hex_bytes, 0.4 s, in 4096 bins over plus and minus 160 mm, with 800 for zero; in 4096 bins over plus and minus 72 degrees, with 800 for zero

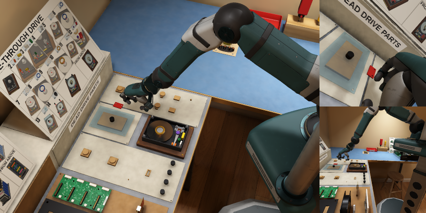R -91 1096 861, 2 100 0, -87 2 49, 25, tips 16 19 107, 16 75 108, 6 44 74. Base. Camera 1145, 0 79 62, 100 0 0

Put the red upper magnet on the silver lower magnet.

7B7B4C8F27E879376FBC9800800800800800800800800800800800800
